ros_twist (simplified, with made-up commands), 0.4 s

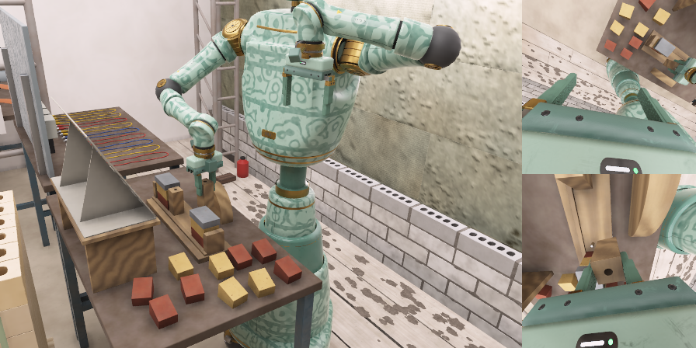R 336 -99 155, 0 1 -100, -100 10 0, 40. L 316 263 504, 1 0 -100, 0 -100 0, 110. Base. Camera 1200 895 800, -69 -60 -41, -67 75 2

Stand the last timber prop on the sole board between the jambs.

right_twist: {linear: {x: 0.107, y: -0.017, z: -0.046}, angular: {x: 0.01, y: 0.01, z: -0.37}}
right_gripper: {position: 0.034}
left_twist: {linear: {x: 0.000, y: 0.000, z: 0.000}, angular: {x: 0.00, y: 0.00, z: 0.00}}
left_gripper: {position: 0.110}
cmd_vel: {linear: {x: 0.000, y: 0.000}, angular: {z: 0.000}}
